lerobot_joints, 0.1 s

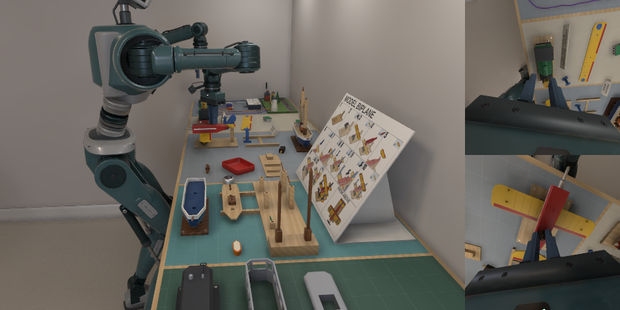R joints 90 12 -102 110 86 -78 -98, 332 19 100, -1 0 -100, -29 96 0, 13. L joints 79 74 -65 115 93 -104 94, 385 349 231, -1 0 -100, 80 -59 0, 26. Torso joints 381. Base. Camera -113 -1417 500, 32 88 -34, 94 -35 -2
{"right_j1.pos": 89.6, "right_j2.pos": 12.0, "right_j3.pos": -102.5, "right_j4.pos": 110.0, "right_j5.pos": 85.7, "right_j6.pos": -78.2, "right_j7.pos": -98.4, "right_grip.pos": 12, "left_j1.pos": 78.6, "left_j2.pos": 74.2, "left_j3.pos": -64.9, "left_j4.pos": 114.8, "left_j5.pos": 93.4, "left_j6.pos": -104.4, "left_j7.pos": 94.0, "left_grip.pos": 24, "t1.pos": 381.3, "forward.pos": 0.0, "left.pos": 0.0, "turn_left.pos": 0.0}

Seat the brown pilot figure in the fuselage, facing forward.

{"right_j1.pos": 89.5, "right_j2.pos": 12.0, "right_j3.pos": -102.4, "right_j4.pos": 110.0, "right_j5.pos": 85.7, "right_j6.pos": -78.2, "right_j7.pos": -98.5, "right_grip.pos": 8, "left_j1.pos": 78.7, "left_j2.pos": 74.1, "left_j3.pos": -64.9, "left_j4.pos": 114.8, "left_j5.pos": 93.5, "left_j6.pos": -104.5, "left_j7.pos": 94.0, "left_grip.pos": 24, "t1.pos": 381.2, "forward.pos": 0.1, "left.pos": 0.0, "turn_left.pos": 0.0}
